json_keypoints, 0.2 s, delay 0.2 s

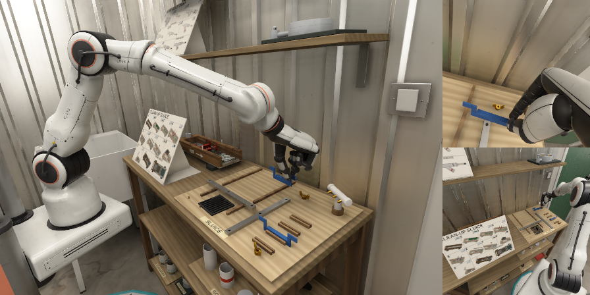R 472 -560 136, 12 9 -99, 79 -61 4, 0, tips 21 58 176, 23 76 178, 9 64 89, -15 60 80, -31 59 72. Base. Camera -213 -814 483, 75 57 -33, 58 -81 -7
{"arm": {"points": [457.3, -570.7, 254.6, 464.0, -553.5, 135.6, 479.8, -565.7, 136.5], "thumb": [21.1, 57.9, 176.0], "index": [23.2, 75.9, 178.2], "middle": [8.9, 64.3, 88.9], "ring": [-14.6, 60.4, 79.8], "little": [-31.0, 59.1, 72.1]}, "base": [0.0, 0.0, 0.000]}

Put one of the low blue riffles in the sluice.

{"arm": {"points": [488.1, -512.0, 266.2, 494.8, -496.5, 146.9, 508.9, -510.8, 147.6], "thumb": [23.3, 76.7, 168.9], "index": [26.2, 57.0, 170.8], "middle": [8.9, 64.2, 88.5], "ring": [-14.8, 60.0, 80.2], "little": [-30.3, 58.7, 72.6]}, "base": [-0.1, 0.0, 0.000]}
